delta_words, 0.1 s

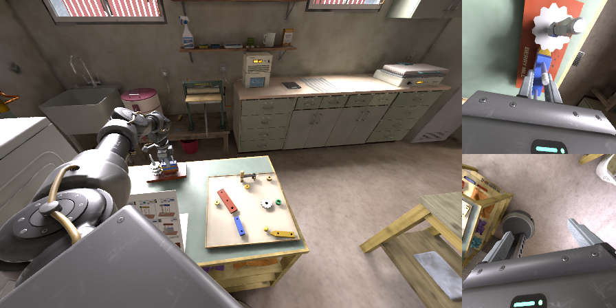R 613 342 -26, 0 100 0, 82 0 -57, 110. L -362 654 660, 0 100 0, -19 0 98, 22. Base. Head 35 41. Camera 1544, 0 66 75, 100 0 0

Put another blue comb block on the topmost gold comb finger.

R near 1 L down 1 tipaway 0 open 15 B500500500
